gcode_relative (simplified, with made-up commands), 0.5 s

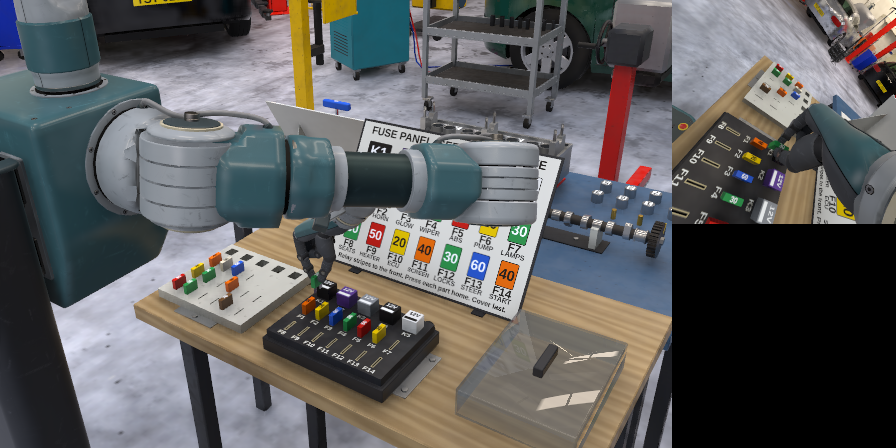R 441 -15 963, 1 1 -100, 1 100 1, 0, tips 15 36 124, 17 55 125, 7 45 63, -10 41 57, -22 41 51. Base. Camera -364 -674 1610, 70 53 -47, 59 -81 -4

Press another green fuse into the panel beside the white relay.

G91 G1 X-16.1 Y-115.7 Z-1.0 A0.0 B0.0 C0.0 S0.2
M100 (ring) 0.4 2.4 -1.6
